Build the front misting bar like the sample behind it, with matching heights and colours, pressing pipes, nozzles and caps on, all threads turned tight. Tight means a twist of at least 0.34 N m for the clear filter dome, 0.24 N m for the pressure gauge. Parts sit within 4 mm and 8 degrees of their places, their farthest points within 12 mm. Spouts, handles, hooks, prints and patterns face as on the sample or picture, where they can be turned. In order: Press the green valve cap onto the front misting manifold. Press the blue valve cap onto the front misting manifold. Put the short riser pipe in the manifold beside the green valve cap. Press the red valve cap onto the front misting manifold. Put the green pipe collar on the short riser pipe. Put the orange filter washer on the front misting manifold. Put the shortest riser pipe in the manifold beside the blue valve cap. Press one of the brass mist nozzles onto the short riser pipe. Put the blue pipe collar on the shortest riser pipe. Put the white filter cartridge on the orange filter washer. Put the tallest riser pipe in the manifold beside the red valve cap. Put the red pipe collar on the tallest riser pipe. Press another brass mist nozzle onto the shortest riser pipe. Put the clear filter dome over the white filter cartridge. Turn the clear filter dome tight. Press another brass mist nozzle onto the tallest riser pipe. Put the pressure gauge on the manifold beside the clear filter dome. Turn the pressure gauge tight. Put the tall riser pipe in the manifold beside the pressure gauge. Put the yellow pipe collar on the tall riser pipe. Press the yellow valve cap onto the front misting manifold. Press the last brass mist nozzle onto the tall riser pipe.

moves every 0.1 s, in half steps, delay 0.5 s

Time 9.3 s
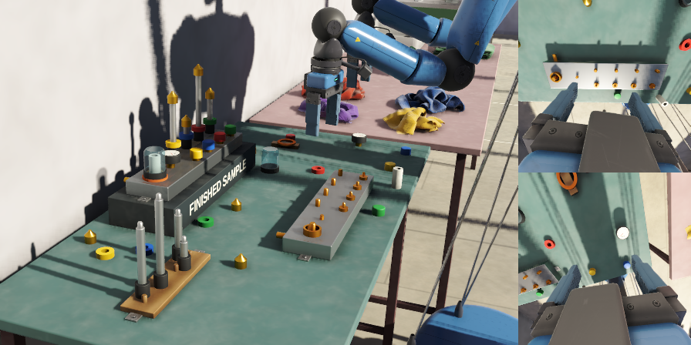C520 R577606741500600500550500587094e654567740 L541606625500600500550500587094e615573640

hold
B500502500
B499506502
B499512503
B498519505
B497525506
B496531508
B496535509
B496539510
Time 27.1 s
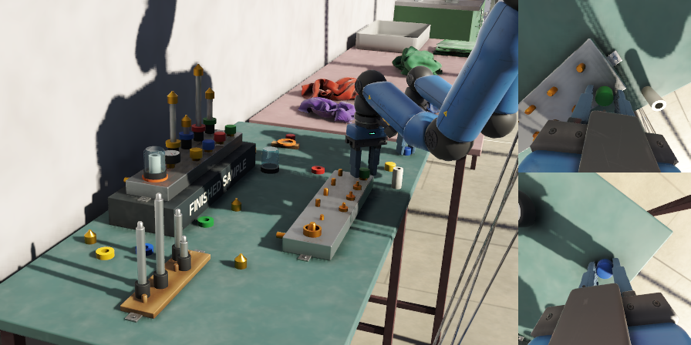C520 R616657741494599513593500537029e651607660 L572647662500600500593500537040e602597588

R466464410501464501500 L419484435507484504500
R461468411500464500500 L419490435507484504500
R459470412499464501500 L422494435506484505500
R457472410500464503500 L421494432506484505491
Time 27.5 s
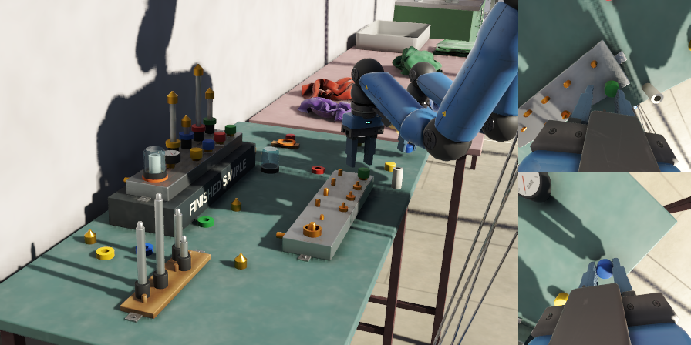C520 R615652732493599512588500548029e654607654 L567638659499600502591500541040e601598587

R456474409500464503500 L423494430504484504500
R453476409500464503500 L423492428503486506500
R453480409500464503500 L425490427502486504500
R451482408499464501500 L427490426503486503500
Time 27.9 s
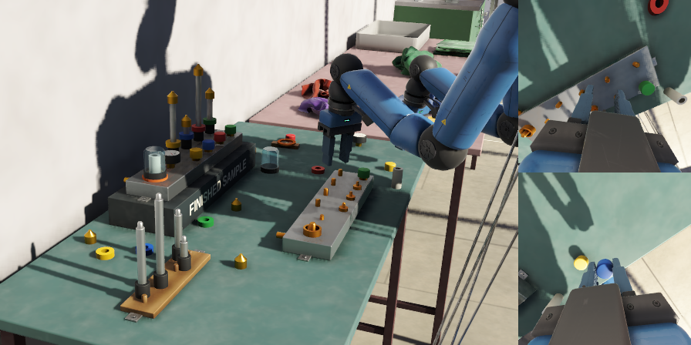C520 R608644712490599511572499570029e660607644 L550633645496600508585499552040e597600579

R448486408499464501500 L427488426503486503500
R448488408500464503500 L427488426500486503500
R447492406499462501500 L428486424499488501500
R447498406497462500500 L428484424499488501500
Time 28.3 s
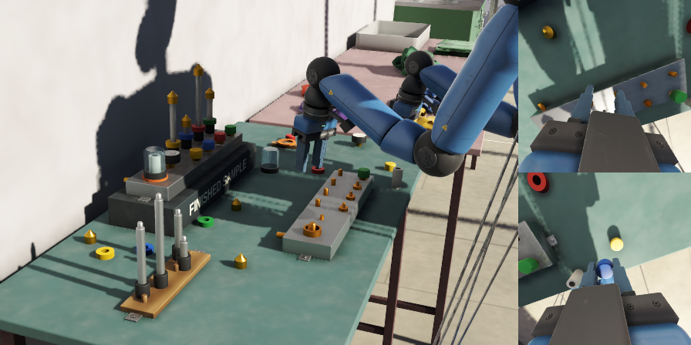C520 R598638692485599509550500586029e667606642 L532632630492599512579500562038e593601573

R444502407497464500500 L431484424499488501500
R443506408499464499500 L431484424500488500500
R444512409499464499500 L432482423500488500500
R443516411500464497500 L431482422499488499500
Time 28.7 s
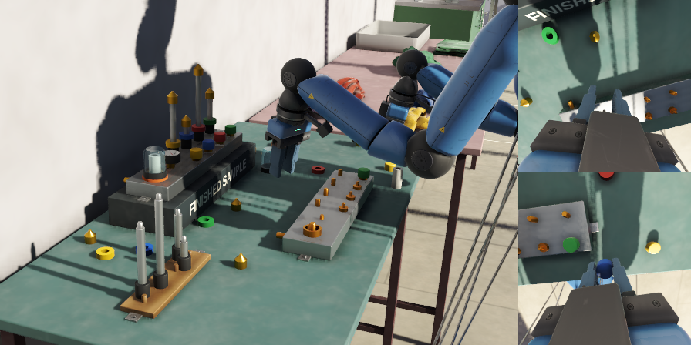C520 R587634672482598505525499597029e668606647 L516630614489599512572499570031e587600568

R443520414500464497500 L431482422497488500500
R446524419500466497500 L432484423497488500500
R459522438500474497500 L434488421499490499500
R472516459499484499500 L432494420499492499500
